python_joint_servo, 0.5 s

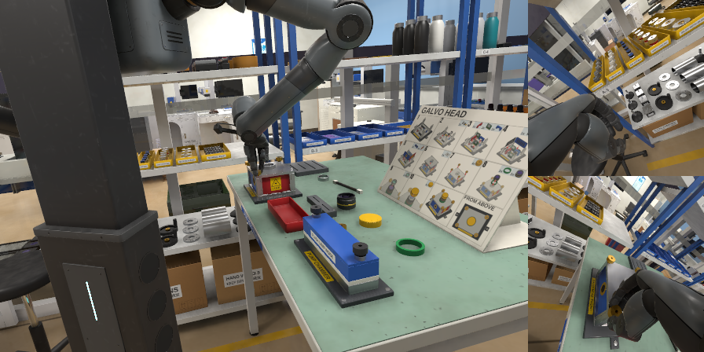R joints 30 70 -95 124 -16 -57 106, 370 -171 106, 0 0 -100, 100 7 0, 15, tips 14 31 122, 25 61 123, 6 64 124, -14 43 56. L joints -39 49 -24 121 -19 -59 96, 301 376 88, 0 -1 -100, -71 -70 1, 12, tips 16 -32 123, 25 -61 124, 6 -61 125, -13 -40 67. Torso joints 861. Base. Camera -589 -522 377, 91 31 -28, 30 -95 -8
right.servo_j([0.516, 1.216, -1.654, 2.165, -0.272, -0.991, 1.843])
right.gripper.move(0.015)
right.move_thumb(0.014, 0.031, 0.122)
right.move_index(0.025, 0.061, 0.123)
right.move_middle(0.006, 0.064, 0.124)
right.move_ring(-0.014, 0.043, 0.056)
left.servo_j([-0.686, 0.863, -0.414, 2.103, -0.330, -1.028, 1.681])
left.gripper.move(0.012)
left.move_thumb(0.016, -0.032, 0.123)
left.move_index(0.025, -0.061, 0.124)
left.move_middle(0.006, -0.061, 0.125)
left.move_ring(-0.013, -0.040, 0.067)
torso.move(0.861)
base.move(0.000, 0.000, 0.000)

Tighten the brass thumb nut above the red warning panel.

right.servo_j([0.461, 1.119, -1.594, 2.176, -0.176, -1.291, 2.030])
right.gripper.move(0.000)
right.move_thumb(0.024, 0.062, 0.110)
right.move_index(0.024, 0.047, 0.118)
right.move_middle(0.006, 0.044, 0.115)
right.move_ring(-0.013, 0.043, 0.056)
left.servo_j([-0.692, 0.861, -0.416, 2.111, -0.340, -1.033, 1.684])
left.move_middle(0.006, -0.061, 0.124)
base.move(0.000, 0.000, 0.001)
